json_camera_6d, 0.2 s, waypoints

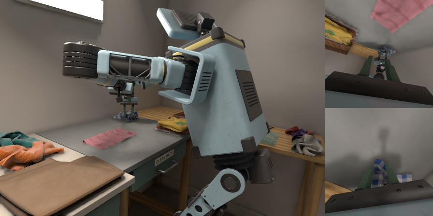R -223 46 1373, -6 98 18, -98 -2 -20, 36. L -192 -44 1080, 5 49 87, -99 -9 11, 35. Base. Camera 1192, 7 -98 -19
{"right": {"position": [-0.223, 0.046, 1.373], "rotation": [0.191, 0.189, -0.963, -0.980, -0.021, -0.198], "gripper": 0.036}, "left": {"position": [-0.192, -0.044, 1.080], "rotation": [-0.130, 0.865, -0.485, -0.990, -0.089, 0.107], "gripper": 0.035}, "base": [0.000, 0.000, 0.000]}

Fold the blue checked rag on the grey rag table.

{"right": {"position": [-0.222, 0.048, 1.374], "rotation": [0.333, 0.191, -0.923, -0.941, 0.009, -0.338], "gripper": 0.036}, "left": {"position": [-0.192, -0.044, 1.080], "rotation": [-0.130, 0.865, -0.485, -0.990, -0.089, 0.107], "gripper": 0.035}, "base": [0.000, 0.000, 0.000]}
